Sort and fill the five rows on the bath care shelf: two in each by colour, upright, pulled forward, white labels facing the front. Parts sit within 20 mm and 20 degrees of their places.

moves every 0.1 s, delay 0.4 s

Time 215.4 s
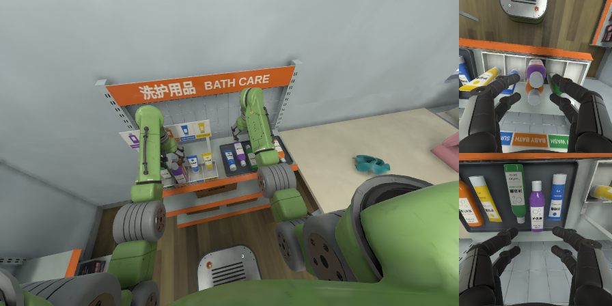C555 R518647386495598520403500477055t518464647i518536647m482536647r482464647e536608300 L436645343500600500404500471051t519534646i518467646m482466646r482534647e445605269

L500511498500498500500
L499522497500497500500
L499532498500497500500
L500537498
L500533499
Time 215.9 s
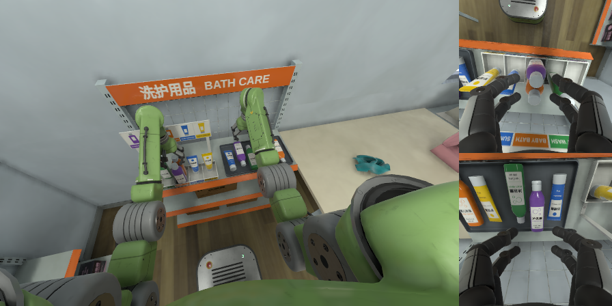C555 R518647386495598520403500477055t518464647i518536647m482536647r482464647e536608300 L436645343500600500404500471051t519534646i518467646m482466646r482534647e445605269

L500524499
L500512499
L501504498
hold
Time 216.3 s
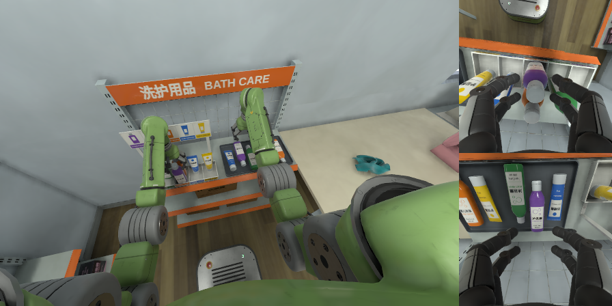C555 R518647386495598520403500477055t518464647i518536647m482536647r482464647e537608300 L436658342500600499405500468051t519534646i518467646m482466646r482534647e446612268

Lt499498500i500502500m500502500r500497500
L500499499t499495500i500505500m500505500r500495500
hold
Lt500495500i500505500m500505500r500495500
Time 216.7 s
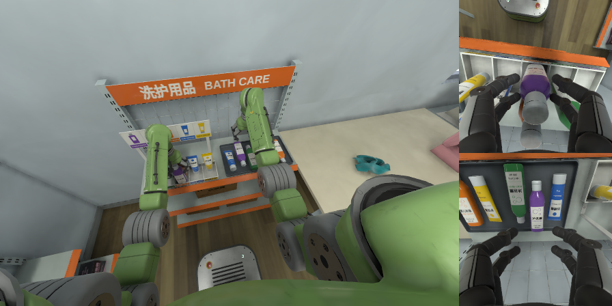C555 R518647386495598520403500477055t518464647i518536647m482536647r482464647e537608300 L436664342500600500405500468051t519534646i518467646m482466646r482534647e446615267

Lt500496500i500505500m500505500r500495500
Lt500496500r500495500
Lt500496500i500505500m500504500r500495500
Lt500501500i500499500m500504500r500499500
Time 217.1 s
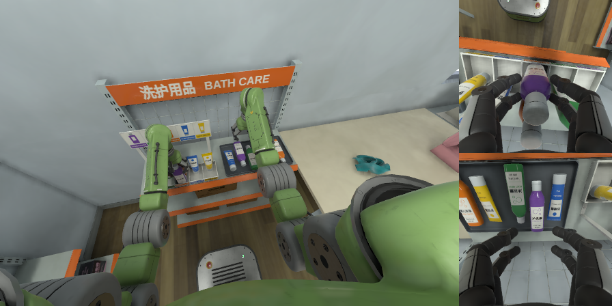C555 R518647386495598520403500477055t518464647i518536647m482536647r482464647e536608300 L436664342500600500405500468044t518530646i518470646m482470646r482530647e446616267

Li500499500m500505500
Lt500496499i500507498m500505499r500493498
Lt500488497i500516496m500514496r500484495
Lt500486496i500519494m500517494r500480494
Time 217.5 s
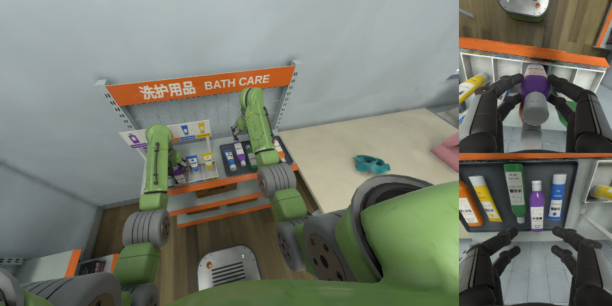C555 R518647386495598520403500477055t518464647i518536647m482536647r482464647e537608300 L436664342500600500405500468037t518526647i518473647m482474646r482526647e446616267

L500497499r500483494
L500488499r500484495
L500478499i500518494m500516494
L500473499t500488496i500519494m500518494r500483494
L500475498t500486496i500522493m500520493r500480493
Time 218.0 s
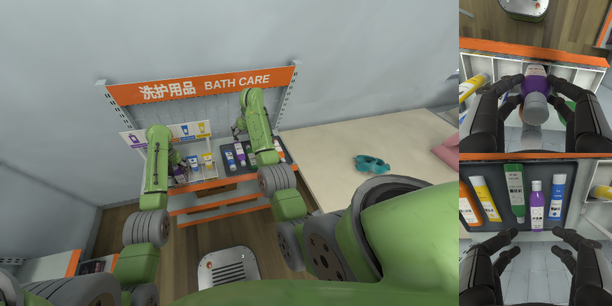C555 R518647386495598520403500477055t518464647i518536647m482536647r482464647e537608300 L436664342500600500405500468033t518524646i518475646m482478646r482523646e446616267

L500484499t500484494i500524491m500522491r500478491
hold
hold
Lm500520492r500478492
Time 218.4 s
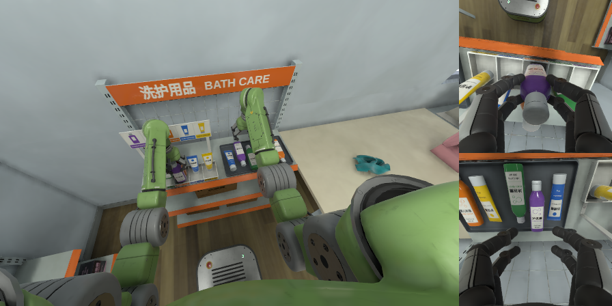C555 R518647385495598520403500477055t518464647i518536647m482536647r482464647e537608300 L436658342500600500405500468032t519524646i518476646m482478646r482522646e446612267

hold
L500497498
L496493494500501500500
L488488490500502500500
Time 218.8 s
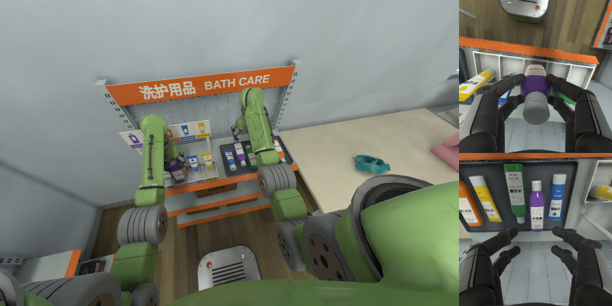C555 R518647386495598520403500477055t518464647i518536647m482536647r482464647e537608300 L436654342500600500405500468031t519523646i518476646m482479645r482522645e446610268

L475488484500503500500
L463491481500504500500
L455494484500504500500
L450495491500504500500
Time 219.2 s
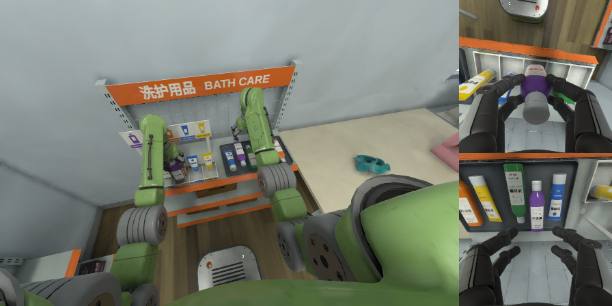C555 R518647385495598520403500477055t518464647i518536647m482536647r482464647e537608300 L435653342500600500405500468031t519523646i518476646m482479645r482522645e445609267

L450498500
L453502508500502500500
L461508516
L470514521500501501500
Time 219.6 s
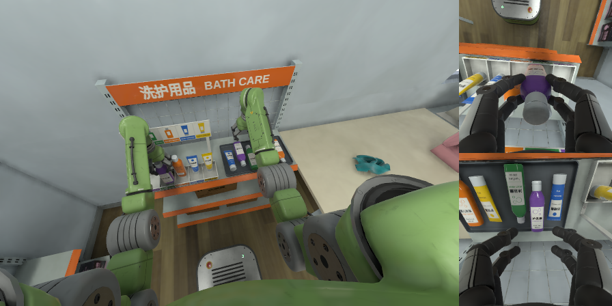C555 R518646386495598520403500477055t518464647i518536647m482536647r482464647e536608300 L421649335500600500404500473031t519523646i518476646m482479645r482522645e441608264

L481520519501501501500
L489524514501501501500i501524491m501520492r501479492
L496525507
L500522502
